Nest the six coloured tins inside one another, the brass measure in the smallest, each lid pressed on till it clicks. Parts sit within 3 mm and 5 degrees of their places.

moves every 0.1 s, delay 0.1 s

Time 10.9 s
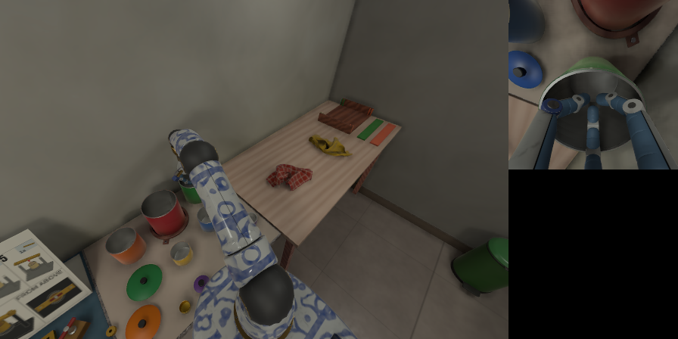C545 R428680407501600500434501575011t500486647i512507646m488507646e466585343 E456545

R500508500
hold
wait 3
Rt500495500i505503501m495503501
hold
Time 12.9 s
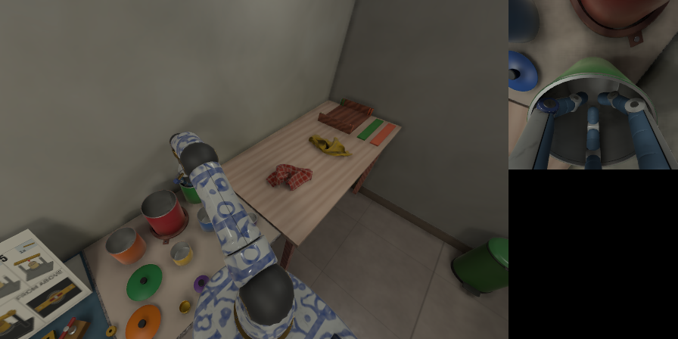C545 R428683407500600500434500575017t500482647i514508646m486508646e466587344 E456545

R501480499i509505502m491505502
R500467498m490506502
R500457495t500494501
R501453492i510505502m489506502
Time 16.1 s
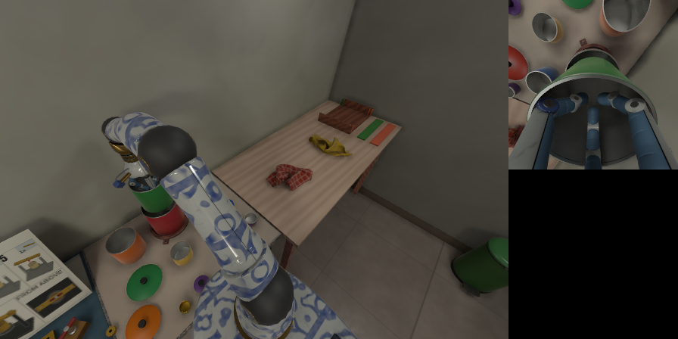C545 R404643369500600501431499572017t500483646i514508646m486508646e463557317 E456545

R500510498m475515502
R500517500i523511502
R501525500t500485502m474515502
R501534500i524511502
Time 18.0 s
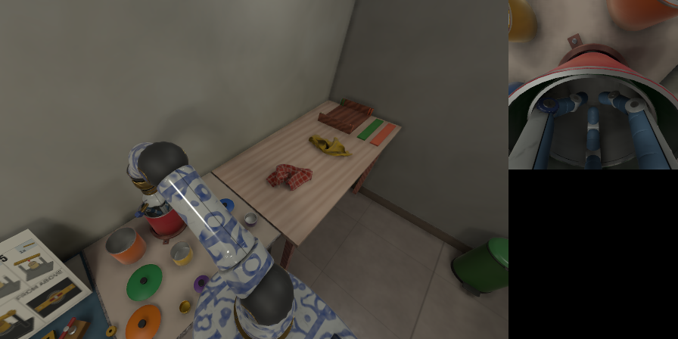C545 R404682367500600500430500572018t500482646i515509647m487508645e454572324 E456545

Rt500480502
Rt500499502i503501502m495503503
Rt500503501i497498501m500500502
Rt500505500i495497500m502499501
Rt500508499i493496498m506496499
Rt500507499i493496498m506496499
Rt500506499i494497499m505497499
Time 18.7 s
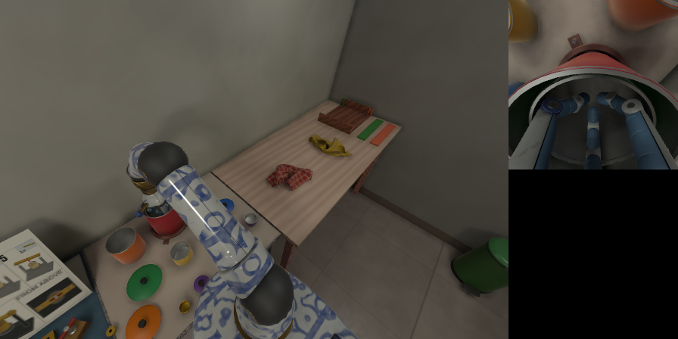C545 R404682367500600500430500572012t500486647i512507647m487507647e454572324 E456545

Rt500505500i495497500m505497500
Rt500505500i496498500m504498500
Ri496498500m504498500
Rt500504498i495497497m505497497
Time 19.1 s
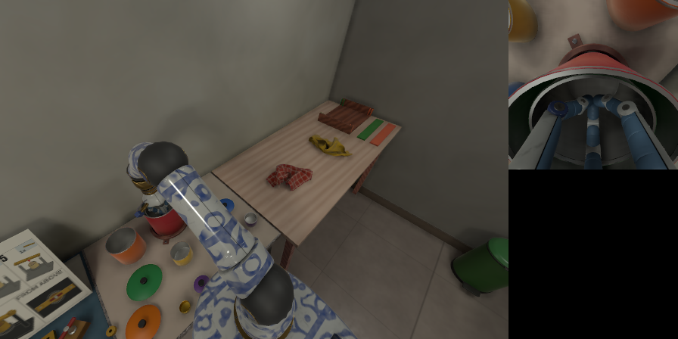C545 R404682367500600500430500572001t500492647i507504647m492504647e454572324 E456545

R500495500t500505497i493495496m506496496
R500487500
R500474500
R500460500t500505498
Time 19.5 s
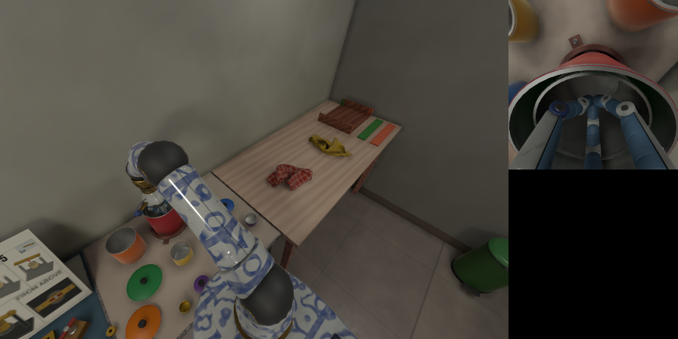C545 R404679367500600500430500572000t500493647i506504647m493504647e455570323 E456545

R499454498501500501500
R497456495503499504500
R493467489506499508500
R488480483509500511500i494496497
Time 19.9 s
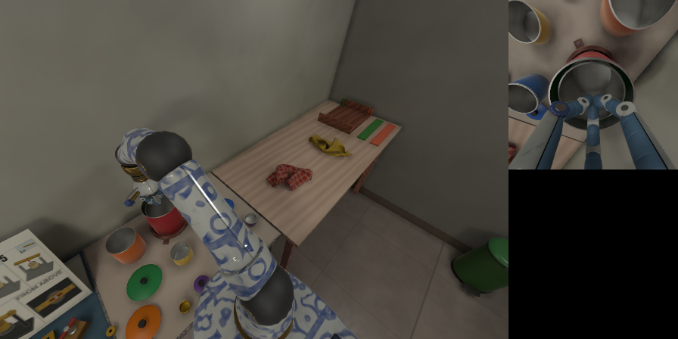C545 R404661366497600503430496571000t500493647i506504647m493504647e460560318 E456545

R484491478510499514500m506497497
R482498476510499515500
R479502474508499514500i494497496
R474505468505498512500t500504497
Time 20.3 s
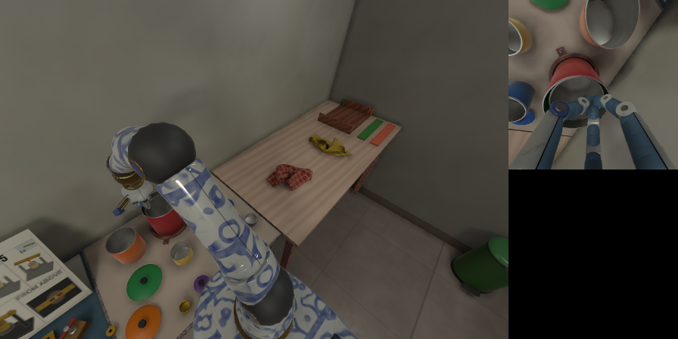C545 R396655358477596517433471568000t500493647i506504648m493504647e466550308 E456545

R472507465500498505500
R473508468494498495500t500504498
R475509473491498488500i494497497
R479511477491499485500
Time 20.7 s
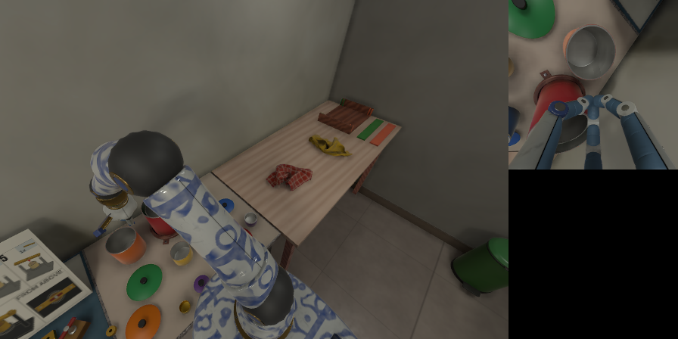C545 R384658344470594517433467566000t500493647i506504647m493504647e461551302 E456545

R482514481491499484500
R484517484492499484500
R489519489494499488500
R495517494497499493500
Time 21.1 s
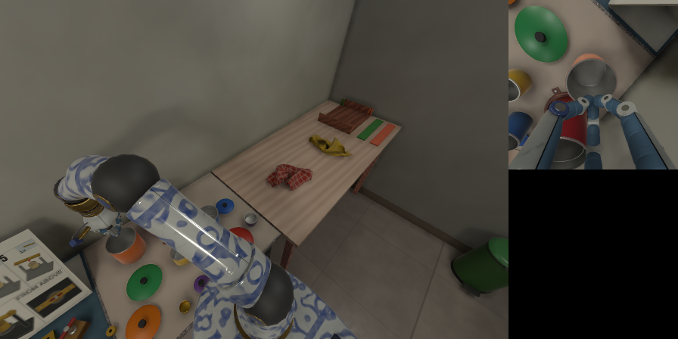C545 R376665334494600503427493568000t500493647i506504647m493504647e447565304 E456545

R499512498t500504498
hold
hold
hold
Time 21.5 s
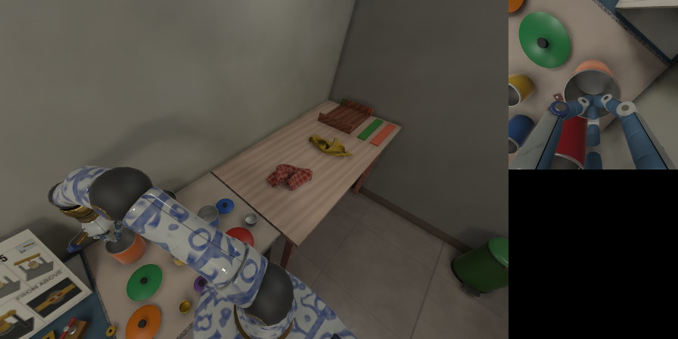C545 R375670333500600501426500568000t500493647i506504647m493504647e442571305 E456545

hold
hold
R501507501
R502516503
R502521503
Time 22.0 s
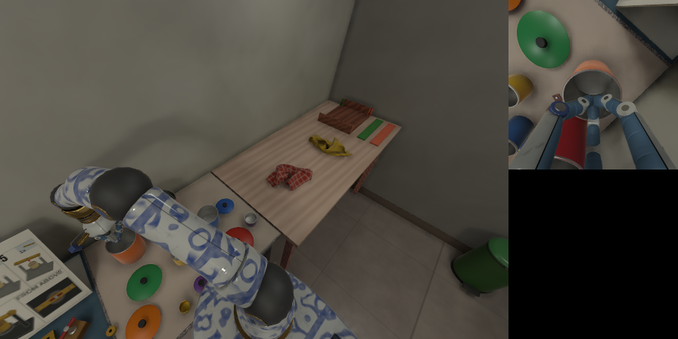C545 R375672333500600501426500568000t500493647i506504647m493504647e442571305 E456545

R502524502
R501526501
R500526501
R500521501
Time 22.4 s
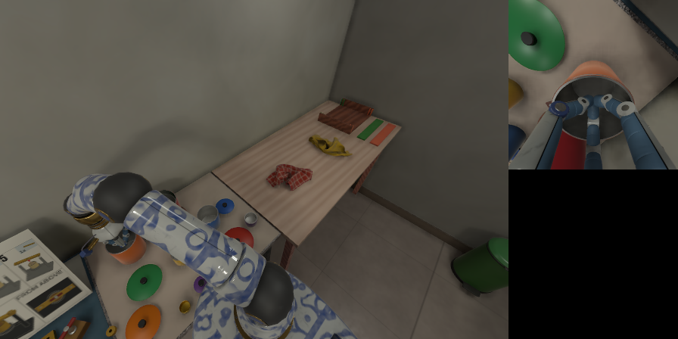C545 R376682334500600501426500568000t500493647i506504647m493504647e439577307 E456545

R500514500t500503498m505497497
R500508500i495497497
R500502500
Rt500511494i486492491m514492491
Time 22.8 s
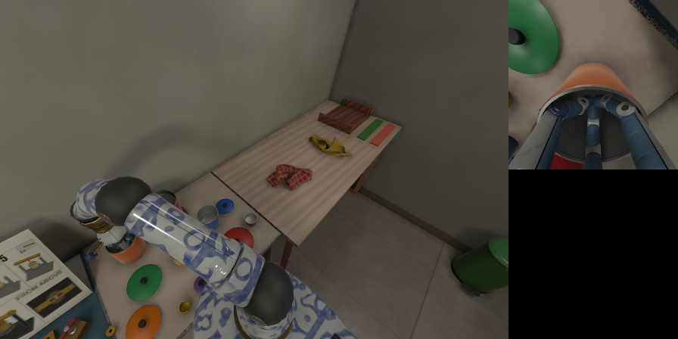C545 R376689334500600501426500568000t500493647i506504647m493504647e438581308 E456545

Rt500513493i483490489m517490489
Rt500498500i501501500m499500500
Ri502501500
hold
Ri501500499m500501500
Ri501501499
Ri502501499
Ri502502499m499502499
hold
Ri503503499
hold
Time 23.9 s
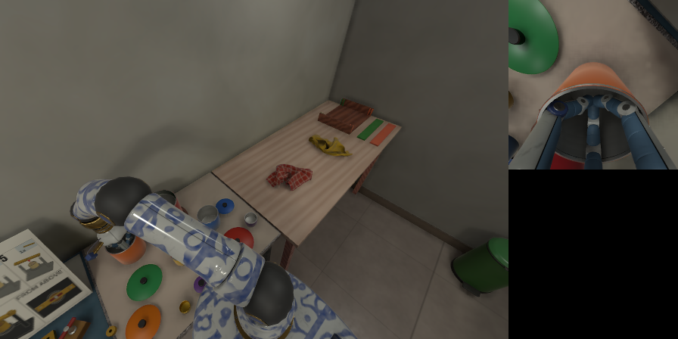C545 R376689334500600501426500568000t500493646i506504646m494504646e438580307 E456545

hold
R501493500i501500501m498499500
R501484500i502500502m497498501
R501469500t500497501i503500502m496498501
R501457501t500497501
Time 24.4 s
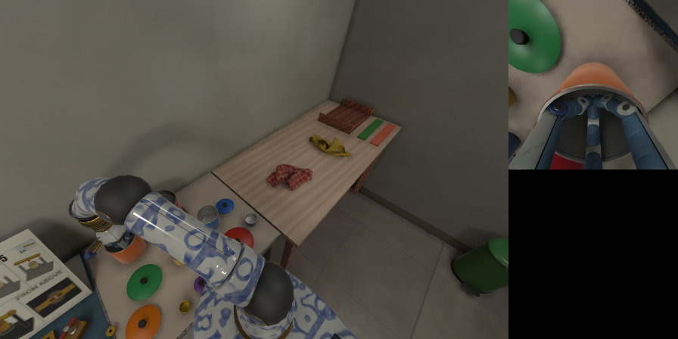C545 R376687334500600501426500568000t500493646i506504647m494504647e439578307 E456545

R503450504t500498500i502500500m497500499
R505448507t500499499i502500499m498502499
R507448510
R510450514499500499500t500501500i500501500m500503501
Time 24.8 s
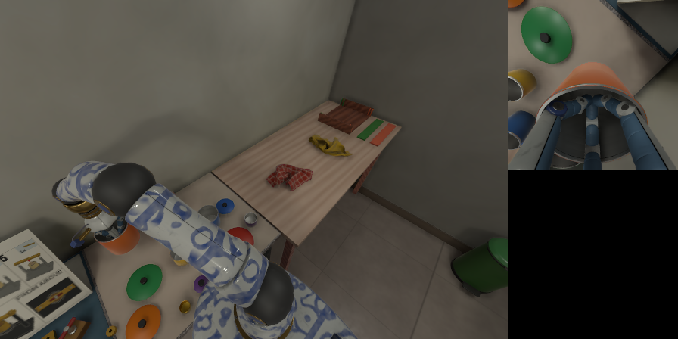C545 R377665335500600501426499568000t500491647i507503647m493502646e445568306 E456545

R515455521t500502500i501502500m499505501
R520462528i502503500m499506502
R526474534500499500500i502502499m499506501
R530486539i502500498m498504500
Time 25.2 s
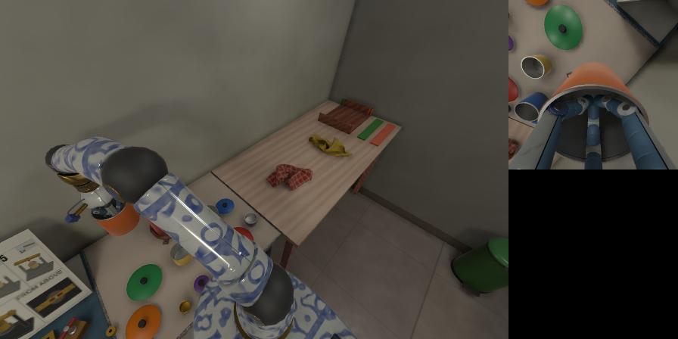C545 R384645344500600500426500568000t500493647i507505647m493505647e453561307 E456545

R531495542t500499499i502498498m498500499
R531500542500499500500
R529504540t500497500i501498501m498496499
R526508535t500495501i501498502m497494499
